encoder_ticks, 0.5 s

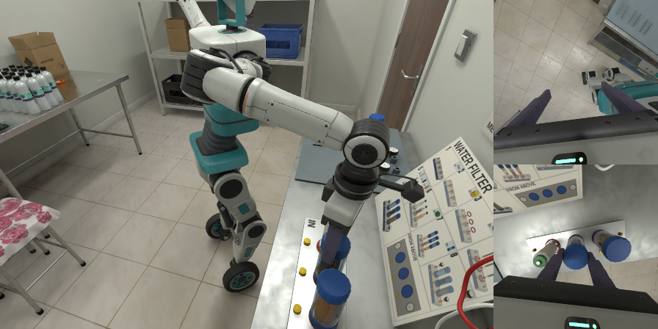R joints 64 135 -85 90 -71 78 11, 46 -695 162, -1 2 -100, -85 -53 0, 57. L joints 22 126 22 128 -35 99 -138, 222 298 377, 0 0 -100, 0 -100 0, 128. Torso joints 386. Base. Camera -235 -951 633, 27 76 -59, 93 -36 -3
2778,3589,1080,3069,1239,2939,2168,57,2293,3481,2295,3500,1652,3175,483,128,386,0,0,2048

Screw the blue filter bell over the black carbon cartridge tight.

2677,3592,1079,3077,1304,2860,2854,47,2289,3483,2296,3500,1651,3172,483,128,387,0,0,2048
